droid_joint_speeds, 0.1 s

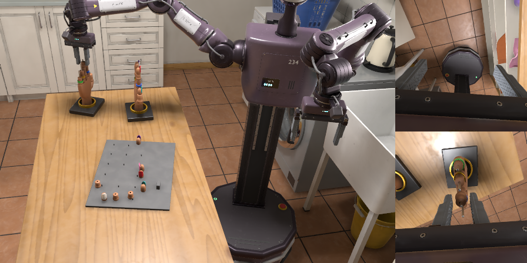R joints 11 128 -74 52 -66 65 41, 58 -792 1100, 0 1 -100, -8 -100 -1, 28. L joints 143 0 -134 68 -77 64 143, 538 61 1184, 0 0 -100, 0 -100 0, 110. Torso joints 706. Base. Camera 1448 -215 1829, -81 -5 -59, -11 99 6

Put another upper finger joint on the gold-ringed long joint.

[-0.44, 0.19, 0.03, -0.11, -0.03, 0.49, -0.07, 0.75, 0.00, 0.00, 0.00, 0.00, 0.00, 0.00, 0.00, 0.00, 0.000, 0.000, 0.000, 0.00]
